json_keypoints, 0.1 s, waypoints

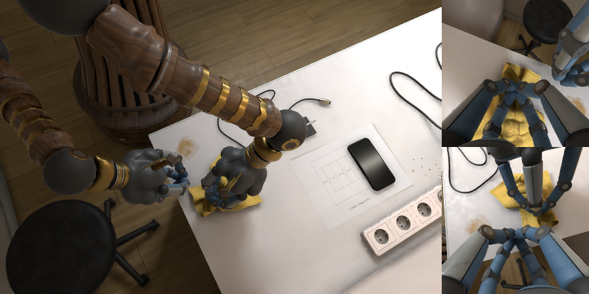R 680 243 799, -7 61 -79, 76 -48 -44, 3, tips 0 -12 177, 11 0 176, 0 11 177, -11 0 176. L 724 328 774, 27 -50 -82, -10 -86 50, 3, tips 0 11 179, 12 2 179, -1 -11 178, -11 0 178. Camera 837 293 1496, -32 9 -94, 11 99 6
{"right": {"points": [688.2, 170.4, 893.8, 671.1, 248.9, 804.0, 688.4, 238.0, 794.0], "thumb": [0.0, -11.8, 176.8], "index": [11.4, -0.2, 176.3], "middle": [0.0, 10.6, 176.8], "ring": [-11.4, -0.2, 176.3]}, "left": {"points": [692.1, 388.3, 872.4, 723.2, 317.8, 779.7, 725.6, 337.9, 768.2], "thumb": [0.0, 11.3, 178.8], "index": [12.0, 1.7, 178.7], "middle": [-0.9, -11.5, 177.6], "ring": [-10.8, -0.4, 178.3]}}

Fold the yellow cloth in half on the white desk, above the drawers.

{"right": {"points": [698.2, 182.0, 887.7, 682.6, 259.7, 797.1, 697.9, 250.1, 788.4], "thumb": [0.0, -10.8, 176.8], "index": [9.4, -0.2, 176.2], "middle": [0.0, 8.6, 175.8], "ring": [-9.4, -0.2, 176.3]}, "left": {"points": [692.1, 388.4, 872.8, 722.8, 318.8, 779.5, 724.9, 336.0, 769.5], "thumb": [0.0, 2.6, 173.8], "index": [-0.3, 0.3, 171.3], "middle": [-0.3, -0.9, 171.6], "ring": [1.2, 0.4, 171.6]}}
